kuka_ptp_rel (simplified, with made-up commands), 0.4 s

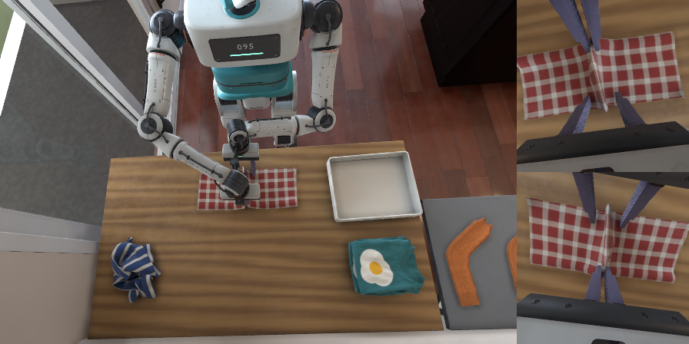R joints 75 13 -87 71 76 -85 -120, 523 -51 852, 0 0 -100, 3 100 0, 8. L joints 45 3 -73 97 30 -102 75, 403 -53 825, 26 -1 -96, -3 -100 0, 59. Torso joints 398. Base. Camera 744 64 1899, -30 -6 -95, 3 100 -7

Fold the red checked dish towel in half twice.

R: GRIP(5.7)
L: GRIP(52.9)
